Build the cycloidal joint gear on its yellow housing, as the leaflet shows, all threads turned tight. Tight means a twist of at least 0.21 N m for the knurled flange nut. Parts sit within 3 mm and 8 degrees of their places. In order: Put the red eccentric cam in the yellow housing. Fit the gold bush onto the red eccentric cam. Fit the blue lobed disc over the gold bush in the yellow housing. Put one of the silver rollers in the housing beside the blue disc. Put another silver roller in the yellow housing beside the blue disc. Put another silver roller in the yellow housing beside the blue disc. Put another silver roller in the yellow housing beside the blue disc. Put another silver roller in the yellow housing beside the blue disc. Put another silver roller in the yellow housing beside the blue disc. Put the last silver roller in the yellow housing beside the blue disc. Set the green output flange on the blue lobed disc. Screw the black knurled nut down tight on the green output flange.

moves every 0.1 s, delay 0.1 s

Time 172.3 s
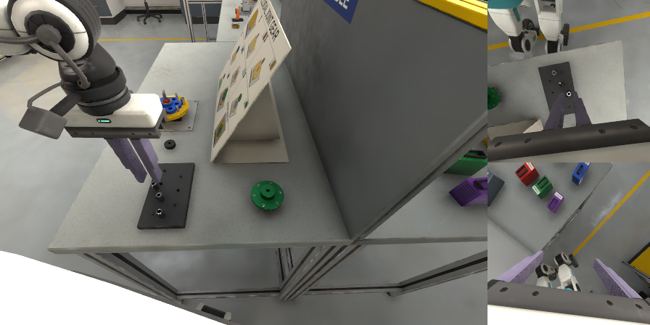C549 R600545266500600500557500418128e631511206 L455587312500600500400500502020e384514287 E515549

hold
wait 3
L499507500
L499513500e498511503
L499515500
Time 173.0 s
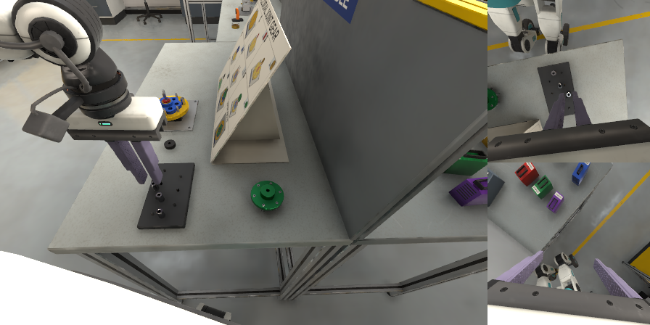C549 R600545266500600500557500418128e631511206 L455590312500600500400500502020e384516288 E515549

L500512500
L500506500
L500502499
hold
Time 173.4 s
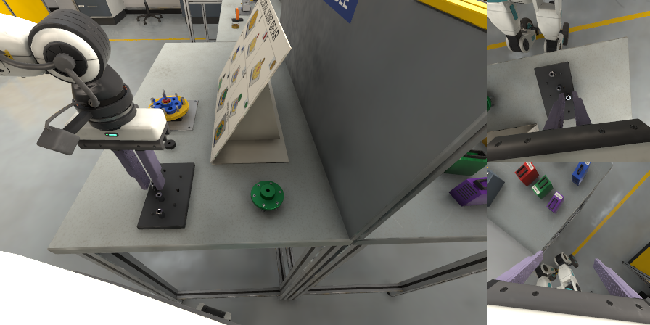C549 R600545265500600500557500418128e631511206 L455593311500600500400500502020e384518288 E515549

hold
hold
L500500501500500500480
hold
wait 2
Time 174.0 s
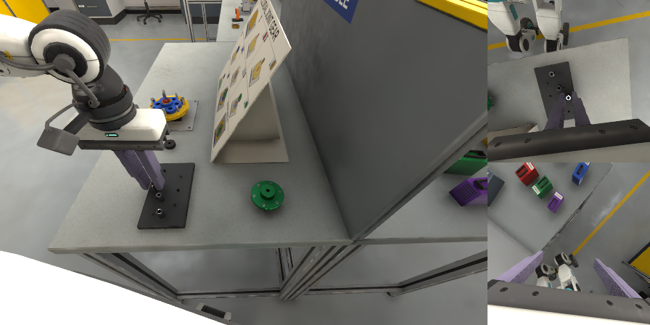C549 R600545265500600500557500418128e631511206 L455593312500600500400500502011e384518288 E515549

hold
hold
L500495500
L500486500
L501476503500499500500
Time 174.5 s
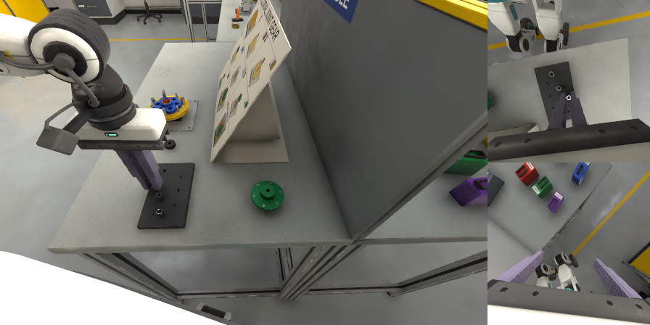C549 R600545265500600500557500418128e631511206 L455592312500600500400500502011e384517288 E515549

L500467509500497500500
L500469523500494500500
L501480540500491500500e514487510
L501491551500488500500e519487515
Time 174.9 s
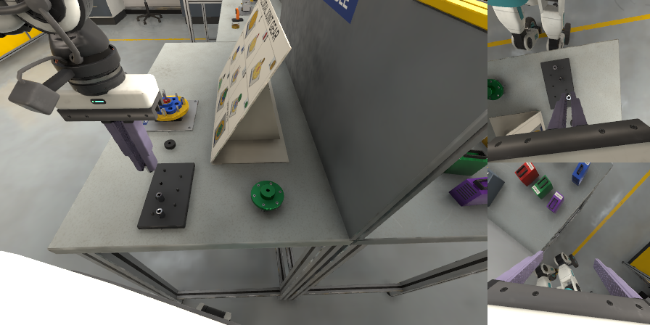C549 R600545266500600500557500418128e631511206 L455579319500600500400500495011e387512290 E515549

L500496554500487500500
L500497555501486500500
L501497556501486500500
L501497556501487500500
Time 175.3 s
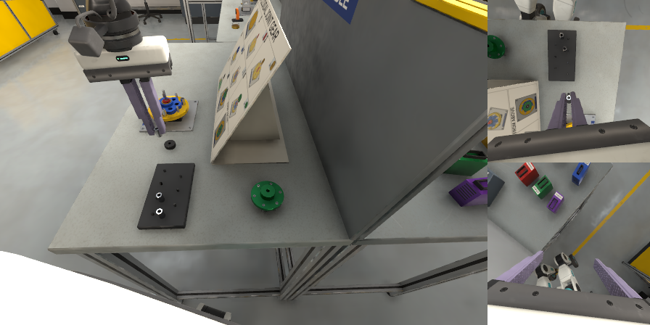C549 R600545266500600500557500418128e631511206 L455577342500600499403500475011e397510298 E515549

L501497556502487501500
L500500554502487501500e535498520
L500504551501488500500
L500510538501491500500
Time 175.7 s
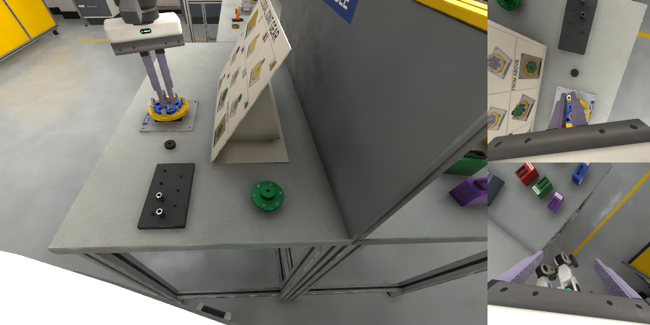C549 R600545265500600500557500418128e631511206 L456576366500600499410500457011e413510308 E515549

L500517518
L500516505
L499508501501499500500
hold
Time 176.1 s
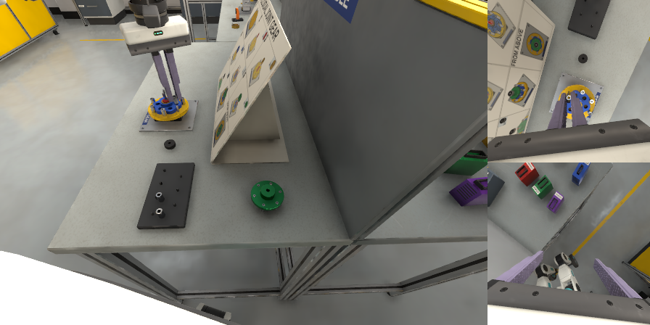C549 R600545265500600500557500418128e631511206 L456581373500600500412500452011e416512310 E515549

L500500500
hold
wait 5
L500503500
L500506500
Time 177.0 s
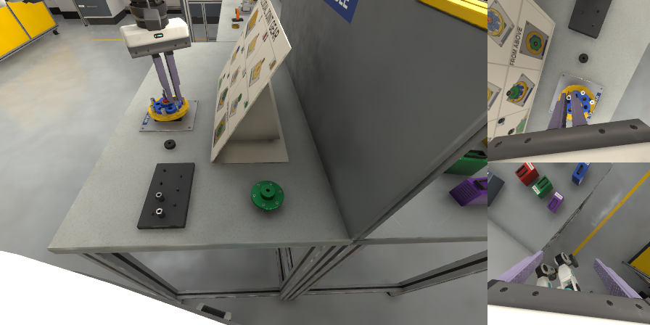C549 R600545265500600500557500418128e631511206 L456582373500600500413500451011e415512310 E515549

L499506500
L499505500
L500503500
hold
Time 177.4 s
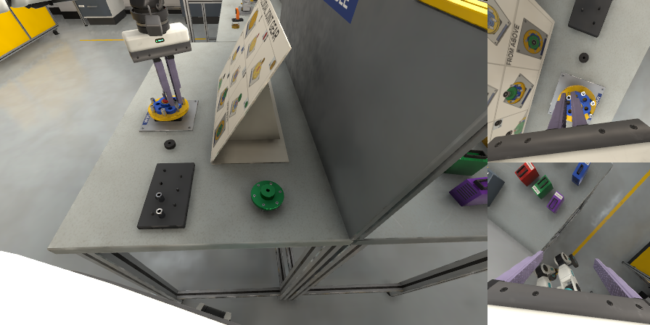C549 R600545265500600500557500418128e631511206 L455584373500600500413500451011e415513310 E515549

hold
L500505500
L500509500
L500510500
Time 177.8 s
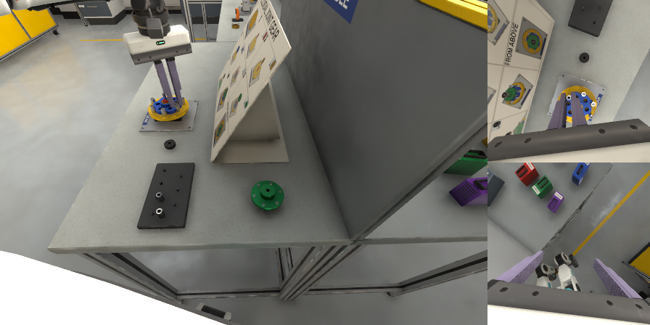C549 R600545265500600500557500418128e631511206 L456586373500600500413500451011e415514310 E515549

L500507500
L500504500
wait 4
L500501500500500500510
L500501500500500500509
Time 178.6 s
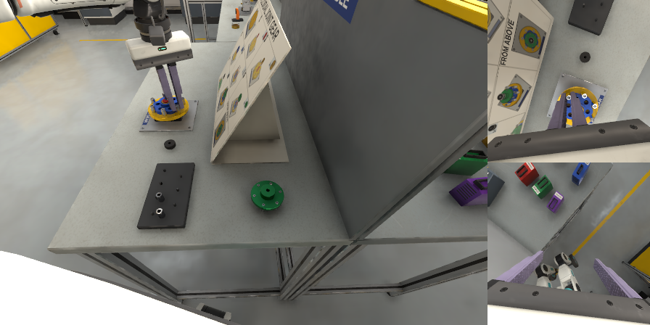C549 R600545266500600500557500418128e631511206 L456588374500600500413500451011e415515311 E515549

hold
L500501500
L500495500
L500486500
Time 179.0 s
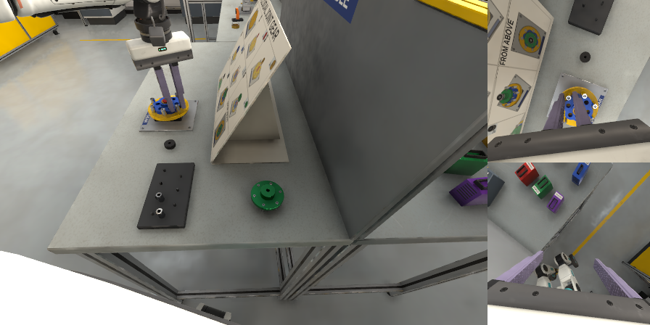C549 R600545265500600500557500418128e631511206 L456588373500600500413500451020e415515310 E515549

L500475495500499500500
L501467487501497501500
L502470474501493501500
L503482459502488501500
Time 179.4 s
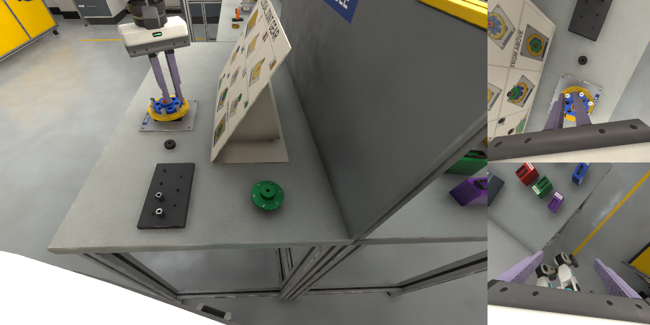C549 R600545265500600500557500418128e631511206 L456578371500600501414500449020e413511308 E515549

L503493450502485502500e472486477
L503498446502484502500e475488478
L503500444501483502500e479491480
L503501444501483502500
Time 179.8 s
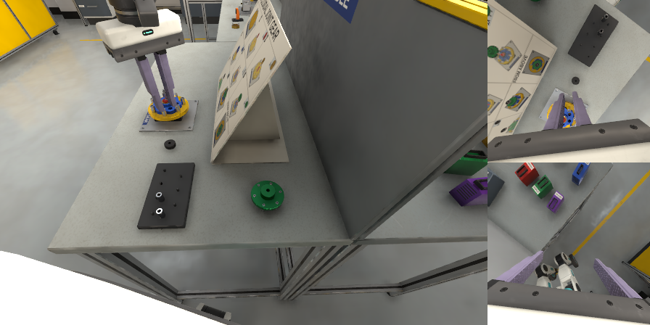C549 R600545266500600500557500418128e631511206 L457573348496600505428501430020e400504297 E515549

L503500444501484502500
L503500444501484503500
L503502445500484503500
L503505446500484503500e499489490
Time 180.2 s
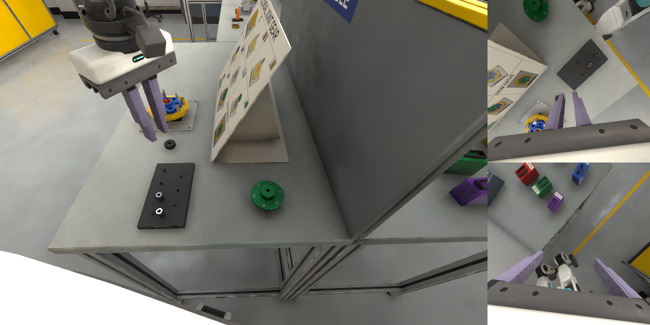C549 R600545265500600500557500418128e631511206 L458573323491599507447501415020e395501290 E515549

L503512454500486502500e502490494
L502524467499490502500
L501529481499494501500
L501526492
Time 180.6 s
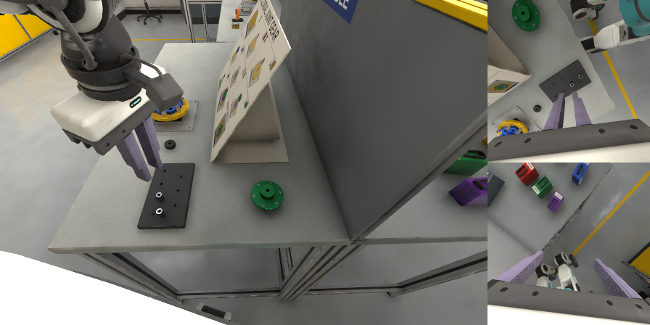C549 R600545266500600500557500418128e631511206 L459581306487599506463500407020e396499290 E515549

L501517497
hold
L500501500
hold
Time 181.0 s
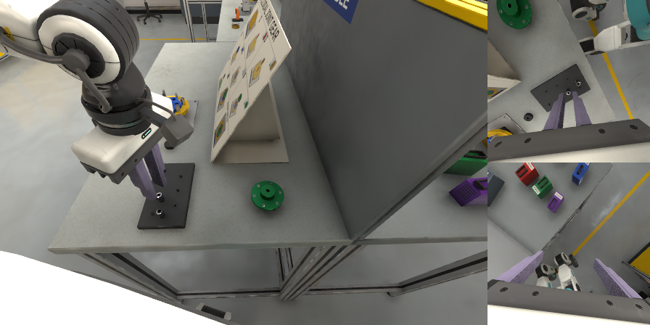C549 R600545266500600500557500418128e631511206 L460587305487599505464500407020e396501292 E515549

hold
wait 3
L500508501
L500514501
L500515500
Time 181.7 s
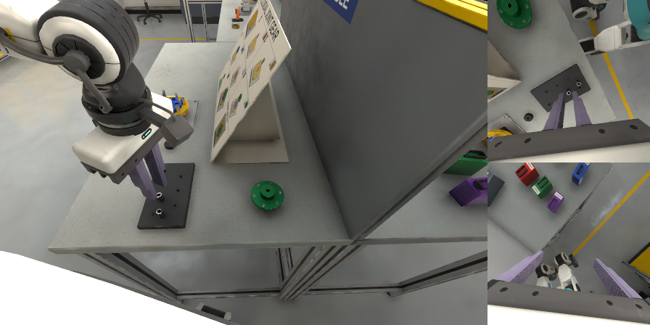C549 R600545266500600500557500418128e631511206 L459589305487599505464500407020e397502293 E515549

L500512500
L500507500
hold
hold
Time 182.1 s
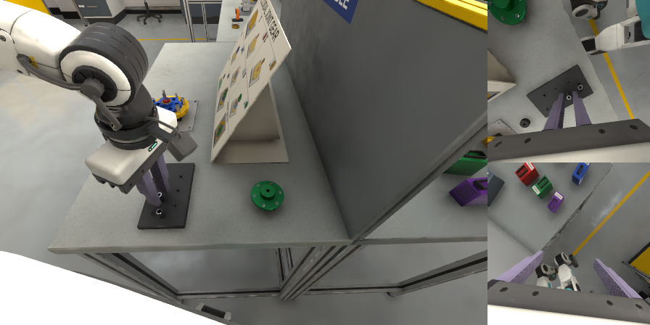C549 R600545265500600500557500418128e631511206 L459593305487599505464500407020e397503294 E515549

hold
hold
L500500500500500500480
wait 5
L500494500
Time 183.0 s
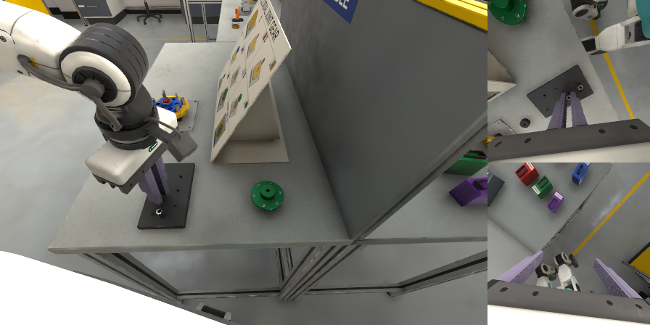C549 R600545265500600500557500418128e631511206 L459593305487599505464500407011e397503294 E515549

L500484500
L500472501e496490489
L499461504500501500500e496488486
L499459514500504500500e496491489
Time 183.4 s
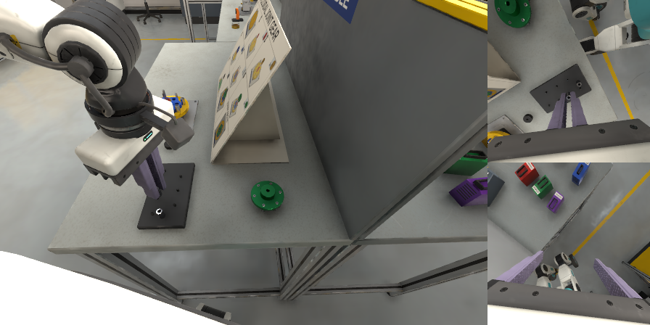C549 R600545265500600500557500418128e631511206 L459586305487599505464500407011e396500291 E515549

L497464528499509500500e499496495
L495475543499513500500
L494488554500515501500
L494497560501517501500
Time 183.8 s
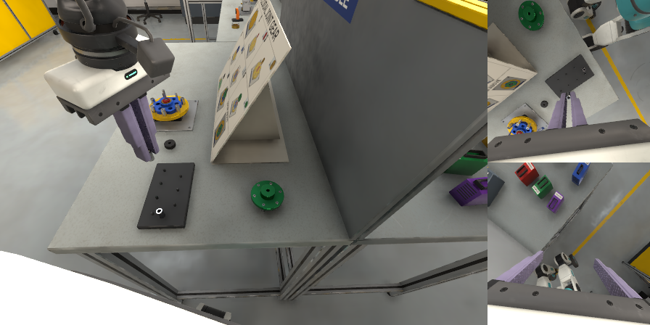C549 R600545266500600500557500418128e631511206 L458570320489599506451499413011e396499291 E515549

L494500562502518500500
L494500562502518500500e513504514
L494501562502518500500
L495501562501519500500
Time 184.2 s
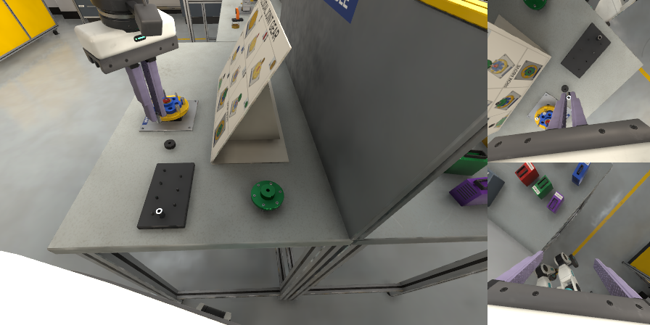C549 R600545266500600500557500418128e631511206 L455570346490599509430499429011e402502297 E515549

L494501562501519500500
L494501563502518500500
L495501563502518500500
L495508556502517500500
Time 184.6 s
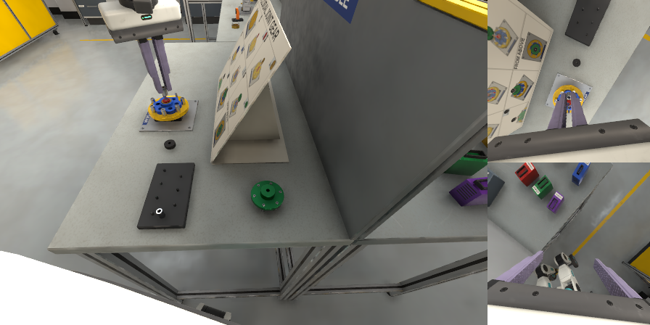C549 R600545266500600500557500418128e631511206 L453570373494599511413500451011e414507307 E515549

L496519546502514501500
L497526531502509501500
L500527515
L501520505
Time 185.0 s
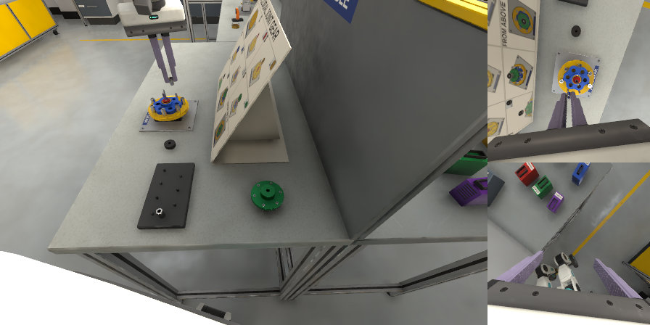C549 R600545265500600500557500418128e631511206 L451578390495599512406500467011e423515313 E515549

L500509500
hold
L500500500
hold
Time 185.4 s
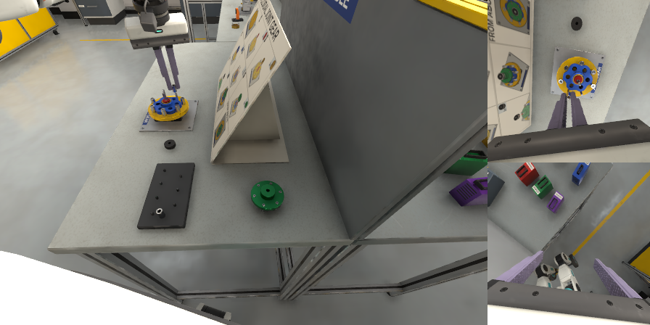C549 R600545265500600500557500418128e631511206 L451582390495599513406500467011e422516313 E515549

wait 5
L500502500
L501504500
L500505500
L500505500
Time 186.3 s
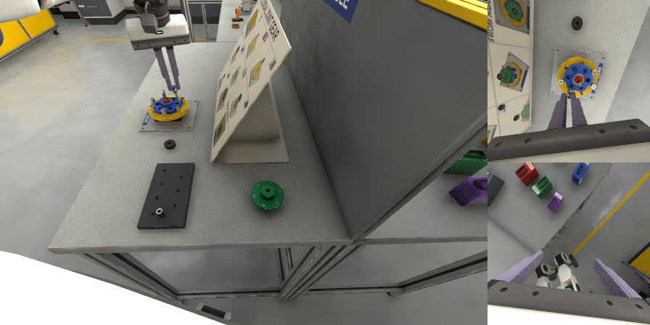C549 R600545265500600500557500418128e631511206 L451583390495599513406500467011e422516313 E515549

hold
hold
hold
L500505500
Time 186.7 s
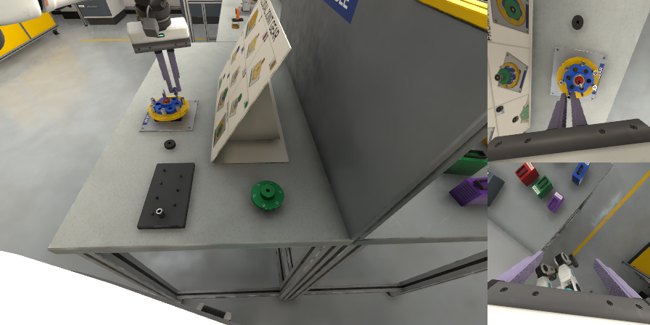C549 R600545265500600500557500418128e631511206 L451584390495599513406500467011e422517314 E515549

L500509500
L500510500
L500508500
hold
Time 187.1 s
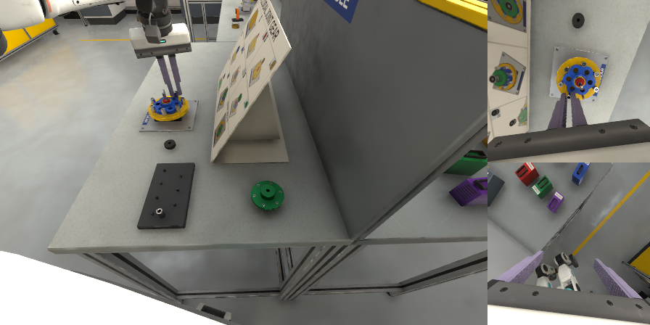C549 R600545265500600500557500418128e631511206 L451588390495599513406500467011e422518314 E515549

hold
hold
hold
hold
L500501500500500500510
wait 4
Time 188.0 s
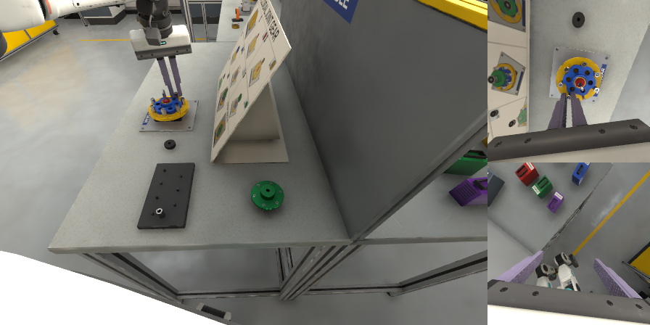C549 R600545266500600500557500418128e631511206 L451588390495599513406500467021e421518314 E515549

hold
L500494500
L500486500e503491498
L501475495500499500500
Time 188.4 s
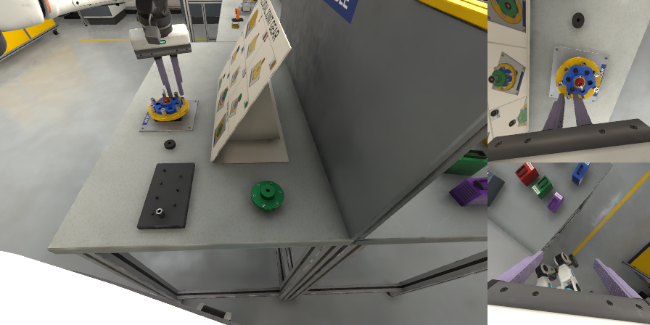C549 R600545265500600500557500418128e631511206 L451585390495599513406500467021e422517313 E515549

L502467487500497500500
L502470473500493500500
L504483458500489500500
L506494448500486500500
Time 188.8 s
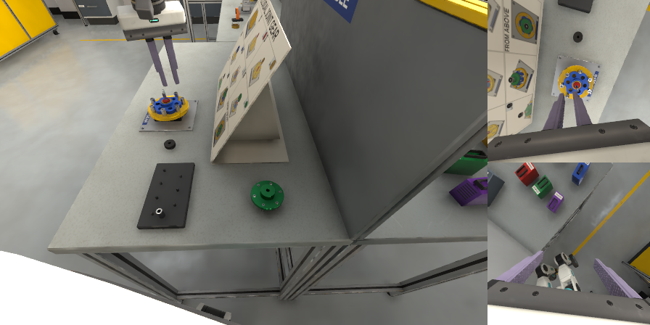C549 R600545266500600500557500418128e631511206 L453574379494599513409500458021e414508308 E515549

L506499444499485500500
L506500444499485500500
L506501444499485500500e480490482
L507501443498485499500e483491483
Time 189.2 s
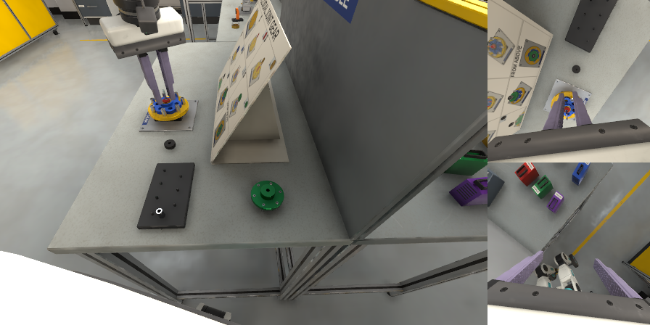C549 R600545265500600500557500418128e631511206 L455573355491599513421501439021e403504299 E515549

L507501443498485499500e485493485
L507501443499484500500
L507501443499484500500
L507500443498485500500
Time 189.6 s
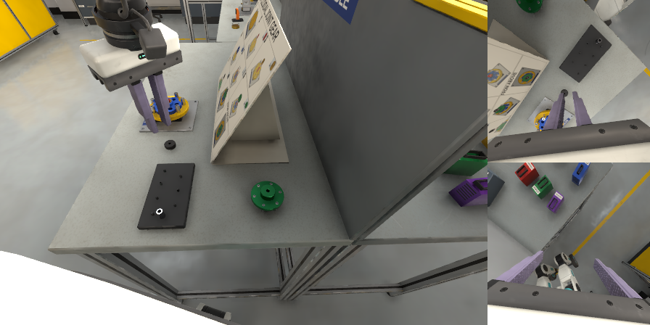C549 R600545266500600500557500418128e631511206 L458574333489599511435501424021e398502294 E515549

L507500443498485500500
L507502444499485500500e499488489
L506504445499485500500
L505512453498488500500
